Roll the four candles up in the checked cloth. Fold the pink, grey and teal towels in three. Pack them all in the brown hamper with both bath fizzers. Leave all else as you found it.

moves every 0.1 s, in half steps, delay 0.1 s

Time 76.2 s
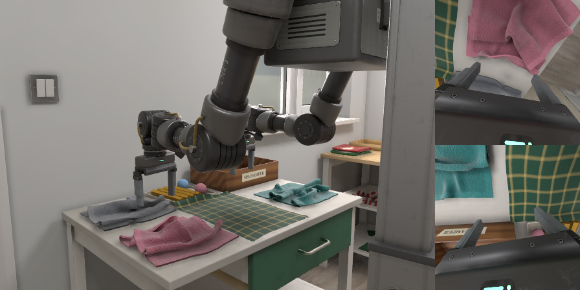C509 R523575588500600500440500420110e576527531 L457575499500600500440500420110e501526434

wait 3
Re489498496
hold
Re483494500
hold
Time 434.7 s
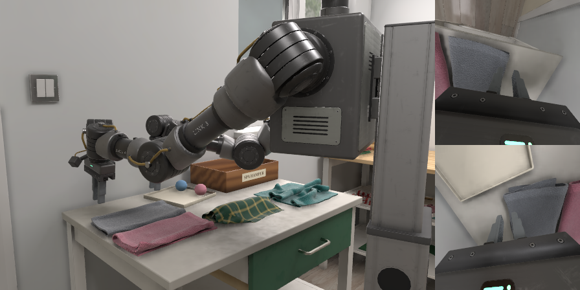C509 R446581550488599502570510429019e526546539 L409581517490599510431486571022e470537462

Le472470495
Le471466492
L500498500e470460494
Le470458494
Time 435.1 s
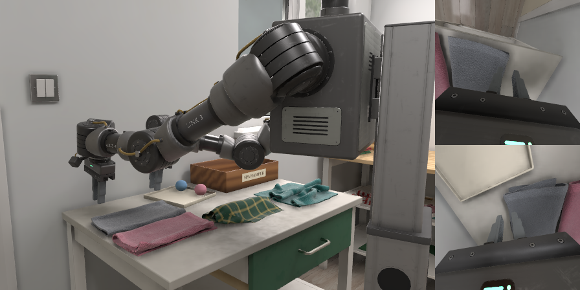C509 R446581550488599502570510429019e526546539 L409581517490599510431486571022e465531461

Le470456494
Le472454495
Le475452498
Le478454500
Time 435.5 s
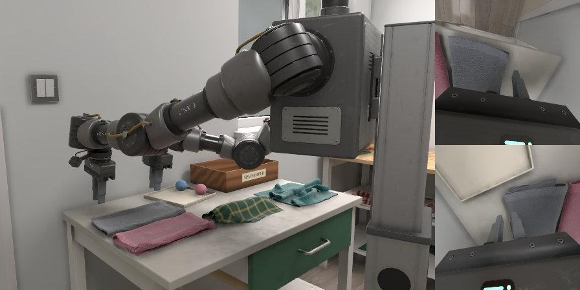C509 R446581550488599502570510429019e526546539 L409581517490599510431486571022e459523459

Le481456503
Le485458505
Le490460509
Le494462510
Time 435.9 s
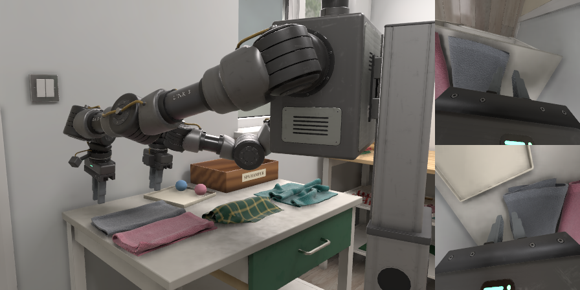C509 R446581550488599502570510429019e526547539 L409581517490599510431486571022e455514460

R500498500500500500488 L502498501500500500485e496466511
R500486500 L500484500e495472507
R500472500 L501472498
R500466500 L501464498
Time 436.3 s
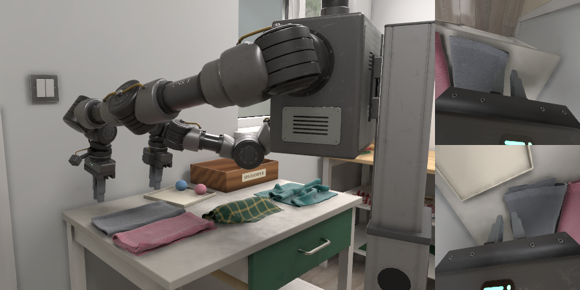C509 R446579551488599502570510429011e525546539 L409579517490599510431486571007e454507462

R501468498 L503468499
R502476501 L504474501500498500500
R501482503502498501500 L506482502502496501500
R503488503502494501500 L502478512507494505500e491490490
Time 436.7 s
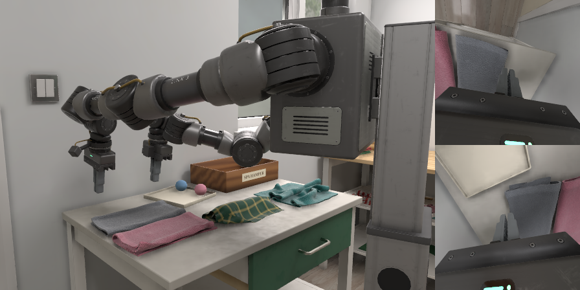C509 R446574550488599502570510429004e524544541 L410573517490599510430486570003e453504462

R503490503501494503500 L504482510e486470488
R503492503501494503500 L517494496501494498500e483462482
R504492506501490503500 L526500489500490496500e482474475
R504490506501488503500 L530498490501488496500e481484467
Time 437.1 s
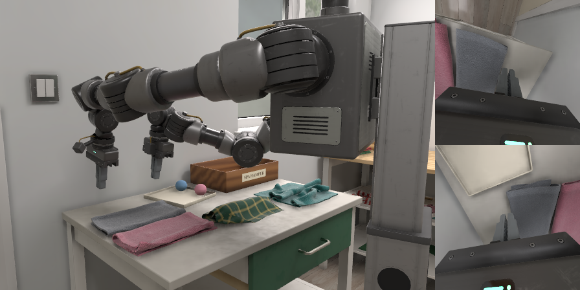C509 R447572551486599503573512433004e525545542 L412571518488599512427483567003e450500459

R504490506501486503500 L532494496504488500500e481494467
R504492506503484503500 L534492496506486500500e483502467
R505492509503480503500 L537490500506482502500e488502471
R506492511503480503500 L539492500506480502500e489494474
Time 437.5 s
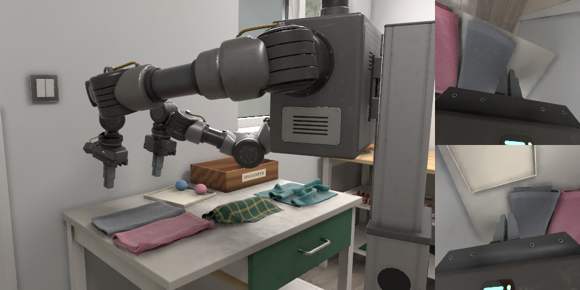C509 R448570553484599503579515441004e526546542 L419570517487598514421481559003e447499452

R508494512505478504500 L543494500508478501500e488494476
R508496512505476504500 L546494499508478501500e490494477
R508496512504474506500 L550496499508476501500e493496484
R507494514504474506500 L554496500510474502500e494494487
